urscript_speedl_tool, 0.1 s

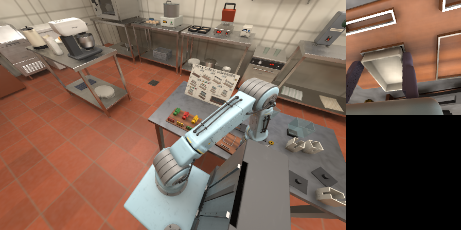R 461 739 342, -1 100 0, -77 0 64, 66. Base. Camera 778, 0 76 65, 100 0 0

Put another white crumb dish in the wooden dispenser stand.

speedl(in_tool([0.000, 0.007, -0.062, 0.00, 0.00, 0.00]), a=5)
rq_move(22)
set_base([0.000, 0.000, 0.00])
